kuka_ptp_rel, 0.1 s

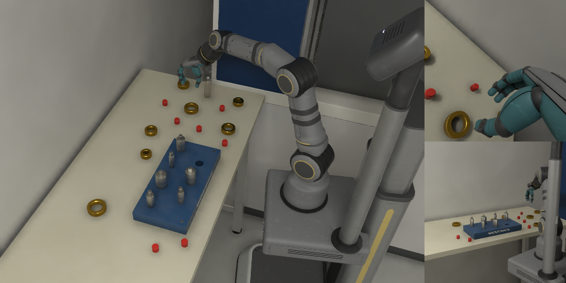R joints 28 14 -17 91 25 43 -35, 463 -294 130, 0 1 -100, 93 -36 0, 38, tips 12 14 105, 20 64 105, 5 64 105. Torso joints 415. Base. Camera 254 1010 1118, 7 -72 -69, -99 -12 2

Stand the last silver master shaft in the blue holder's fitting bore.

PTP_REL {A1 2.11, A2 1.25, A3 -0.44, A4 -1.20, A5 1.44, A6 0.26, A7 -1.73}
GRIP(37.6)
